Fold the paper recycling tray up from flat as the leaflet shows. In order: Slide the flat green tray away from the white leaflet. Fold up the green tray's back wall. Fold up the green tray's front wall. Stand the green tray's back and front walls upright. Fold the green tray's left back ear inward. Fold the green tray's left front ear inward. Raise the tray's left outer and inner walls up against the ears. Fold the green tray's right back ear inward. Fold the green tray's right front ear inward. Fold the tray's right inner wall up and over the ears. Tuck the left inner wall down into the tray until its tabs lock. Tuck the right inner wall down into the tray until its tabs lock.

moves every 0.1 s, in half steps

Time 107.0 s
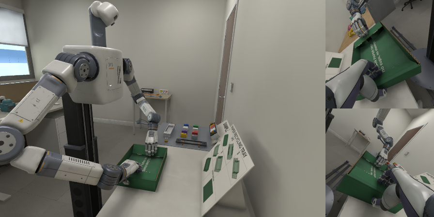C516 R467635422516590541529456585048t515515624i521578625m504579625r488579622l473581609e393560353 L484642494502599510509490599041t515480624i521425625m504423625r487424622l472424610e454570583

L502510496527500498500t500496500i500503500r500502500l500503500
L501506498515500500500t500494500i500503500m500502500
L501504503t501492499i500503500r500502500l500502500
L500504504504500502500t501490499i500504500m500503500
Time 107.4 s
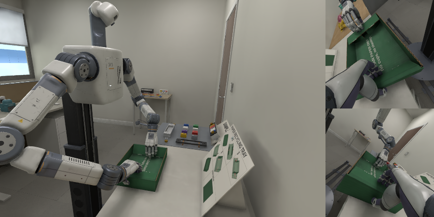C516 R467635422516590541529456585048t515515624i521578625m504579625r488579622l473581609e393560353 L484643494503598522508478597039t515479624i521427625m504424625r487425622l472427610e455573579

Lt501489498i500505500m500504500r500502500l500502500
Rm500496502 Lt501489498i500506499m500505499r500503499
Lt501488498i500507499m500505499l500502500
Lt501487497i499508498m500505499r500503500
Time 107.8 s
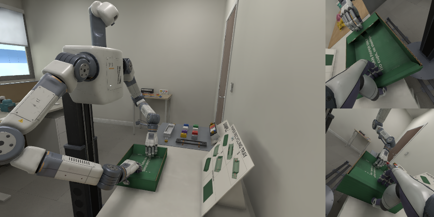C516 R467635422516590541529456585048t515515624i521578625m504578625r488579622l473581609e393560353 L484643495502597523509477597034t515477624i521429625m504426625r487427621l472429610e455573579

Lt501486497m500505499
Lt501484496i500507499m500505499l500502500
Lt502483496i500506499r500502500
Lt502482495i500507499m500504499r500502500
